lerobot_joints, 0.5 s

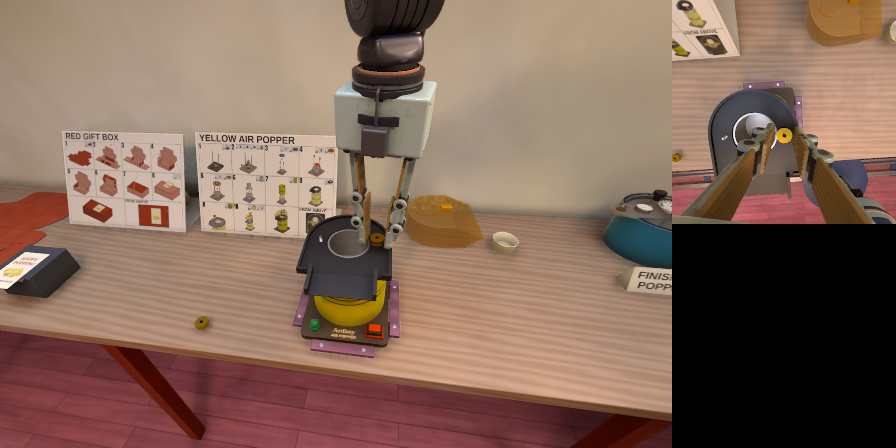R joints -31 28 112 0 40 43, 619 347 201, 0 0 -100, -21 -98 0, 33. Torso joints 52. Base. Camera 202 349 545, 77 13 -62, 14 -99 -3
{"j1.pos": -30.5, "j2.pos": 28.1, "j3.pos": 111.6, "j4.pos": -0.2, "j5.pos": 40.3, "j6.pos": 42.8, "grip.pos": 19, "t1.pos": 52.0, "forward.pos": 0.0, "left.pos": 0.0, "turn_left.pos": 0.0}

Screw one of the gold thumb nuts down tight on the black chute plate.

{"j1.pos": -30.5, "j2.pos": 28.0, "j3.pos": 111.7, "j4.pos": -0.1, "j5.pos": 40.2, "j6.pos": -3.6, "grip.pos": 19, "t1.pos": 52.0, "forward.pos": 0.0, "left.pos": 0.0, "turn_left.pos": 0.0}
